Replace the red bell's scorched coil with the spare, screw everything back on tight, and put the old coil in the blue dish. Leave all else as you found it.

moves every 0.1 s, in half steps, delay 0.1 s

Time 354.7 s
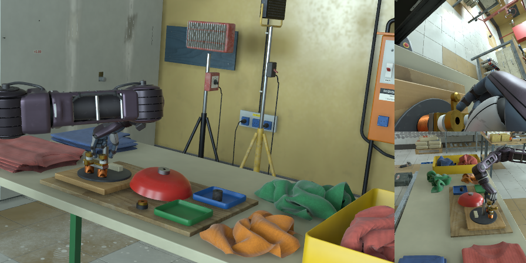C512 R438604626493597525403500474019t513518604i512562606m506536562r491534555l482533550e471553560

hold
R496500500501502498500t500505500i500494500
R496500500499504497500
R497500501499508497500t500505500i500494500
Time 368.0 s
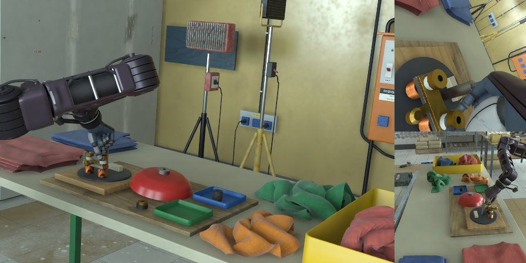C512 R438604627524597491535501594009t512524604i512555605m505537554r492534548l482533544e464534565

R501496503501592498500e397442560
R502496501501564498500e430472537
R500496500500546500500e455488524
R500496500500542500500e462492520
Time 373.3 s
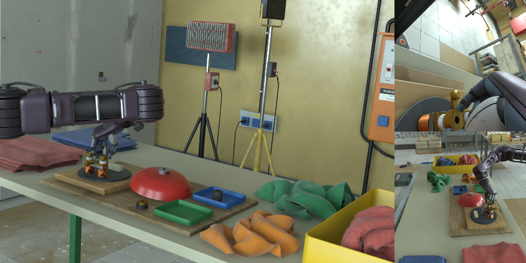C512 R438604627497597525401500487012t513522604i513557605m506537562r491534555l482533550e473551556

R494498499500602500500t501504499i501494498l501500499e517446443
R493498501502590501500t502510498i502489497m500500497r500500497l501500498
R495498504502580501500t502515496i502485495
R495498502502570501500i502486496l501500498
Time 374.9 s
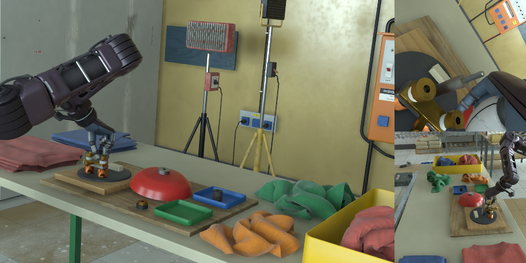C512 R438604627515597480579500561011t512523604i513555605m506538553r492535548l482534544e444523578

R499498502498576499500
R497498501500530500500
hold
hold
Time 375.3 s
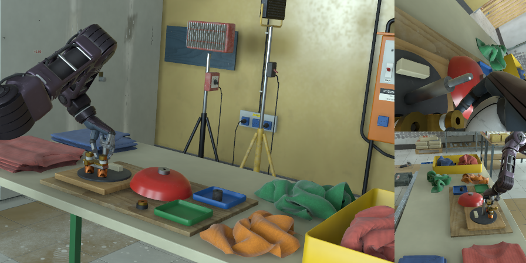C512 R438604627505597475598500520011t513523604i513555605m506538553r492536547l482535543e437523583

hold
hold
R496498500498494499500t502507498i501493498e494494499
R496498500498482499500t500499500i500499500e498488495
R496498500500448500500t500498500i500502500
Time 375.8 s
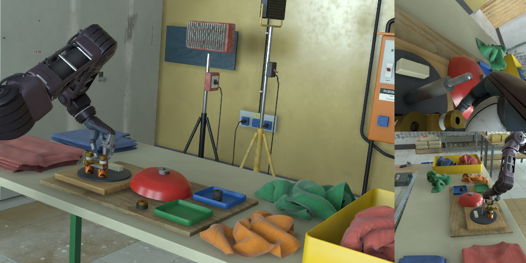C512 R438604627506596474597500523011t513523604i512556605m506538553r492536547l482535543e436522583

R495500497500414500500t500496500i500504500e543480462
R494500494500394500500t500497500e575498445
R494498494500390500500e594516435
R496500495499390502500t500498500m500499503r500500502l500500502e607540424
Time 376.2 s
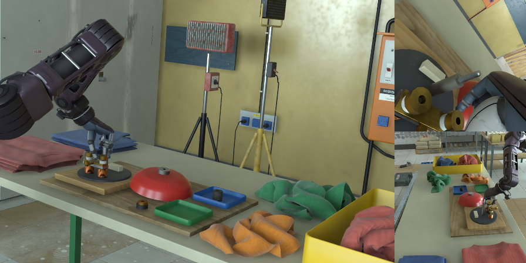C512 R438604627520596482566500575017t513519604i512560605m506538553r492536547l482535543e450521573

R496500495499390502500i500501500m500500505r500499503l500499503e611558412
R498500495500392500500m500500505r500497504l500498505
R501498494502394501500m500500505r500499505e568540416
R500500496500406500500m500500504l500500503
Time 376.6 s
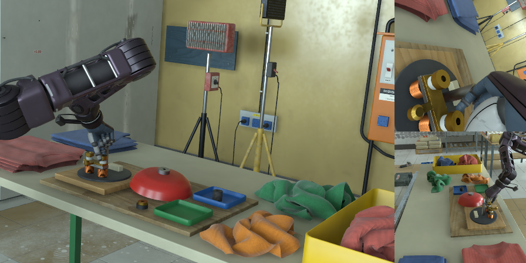C512 R438604627527596501494501600019t513518604i512561605m506537558r492534551l482533547e467530556

R500500496499422502500m500499504r500501503l501500501
R499500497499432502500r500500502l501500501e498476483
R500498500500440500500e501490489
R502498501502446501500r500500501l500500501e519532485
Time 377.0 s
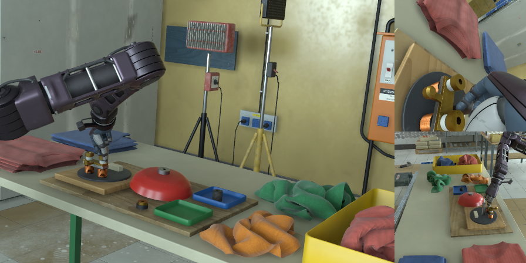C512 R437604626522597512447501585018t513518604i512561605m506536562r492534554l482533549e469528551

R500500500502448501500l500500501
R501502498500448500500
R501500498498438499500
R499500497498420499500
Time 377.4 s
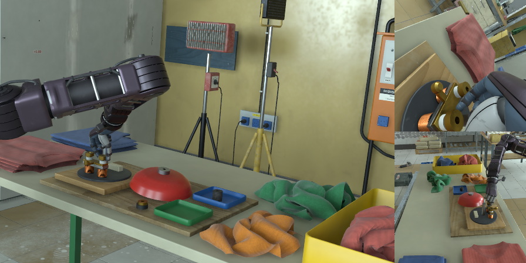C512 R438604627516597520420501560018t513518604i512561605m506536562r492534555l482533550e474538548

R499500497500404500500e496562532
R500500500502396501500
R500498500501404503500
R498498499499442502500
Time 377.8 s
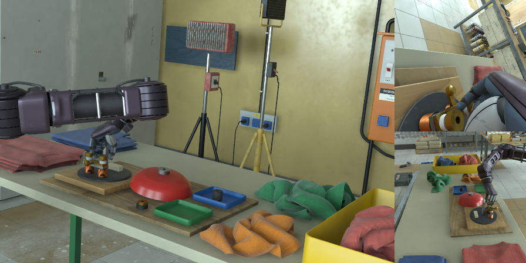C512 R438604626501597526400501500018t513518604i512561605m506536562r492534555l482533550e473551555

hold
hold
R498500499501500498500
hold
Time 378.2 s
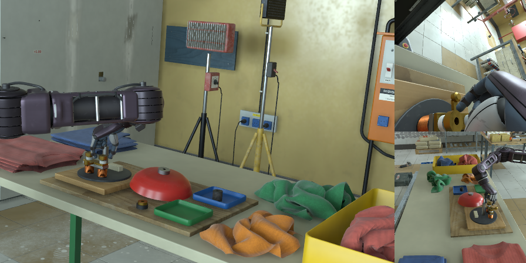C512 R438604626493597525403499475018t513518604i512561605m506536562r492534555l482533550e471553560

hold
R498500499501502498500t500504500i500495500
R498500499501506498500
R498500499501510498500t499504500i500495500
R498498499500520500500t499504500i500495500e507486488
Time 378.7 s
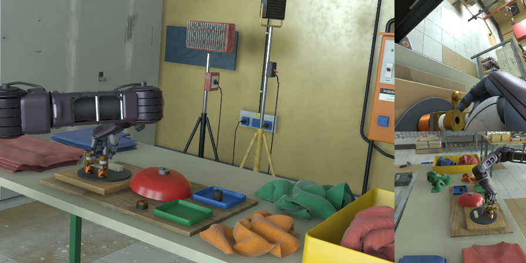C512 R438604627494597525403500477013t513521604i512557605m506536562r492534555l482533550e471553559

R496498500498558499500i500499500
R494498499501594498500t500499500i500498500
R494498499503600499500t501504499i501493498e518454446
R495498502502586501500t502510497i502486496m500500498r500500498l500500498
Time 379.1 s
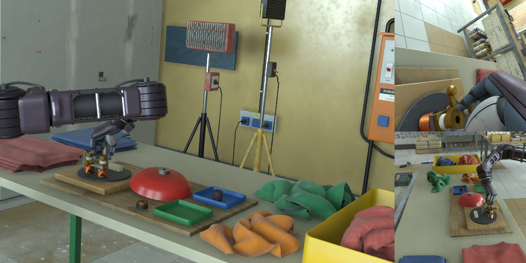C512 R438605627505597525401502514012t512522604i512557606m506536562r492534555l482533550e474549552

R494498503502578501500t503515496i503483495m500500497l501500498
R495498502502570501500t502514496r500500497e474412506
R496498500502562501500m500500497l501500498e471424512
R496498500499556502500t501514496m500500497r500500498e486470509
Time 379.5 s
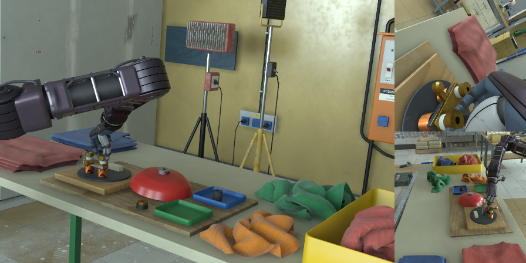C512 R438604627518596519425501566010t513523604i513555605m506536560r492534553l483533548e472535549

R496498500500556500500r500500498l500500498
R497498501500564500500t503514496m500500497r500500498l500500498
R496498503500588500500
R497498505500610500500m500500497r500500498l500500498
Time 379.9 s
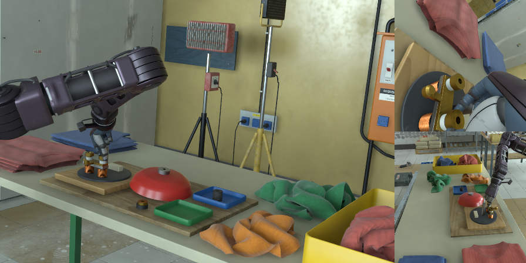C512 R438605627524597509464501593010t512523604i514556606m506536556r492534551l483533546e470534553

R497498505501624498500e453500584
R497498505501626498500e417458599
R497498505501626498500m500501499r499501498l500501499e388432599
R500498504499626497500e374438591
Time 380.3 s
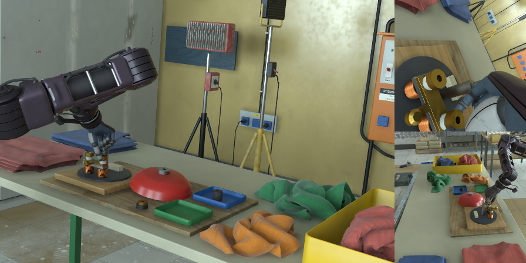C512 R438605627522597488547501588010t512523604i514555606m506536554r492534549l482533544e456527571

R501498503499628497500e379460578
R502498501501616498500e400482560
R499498502501572498500
hold
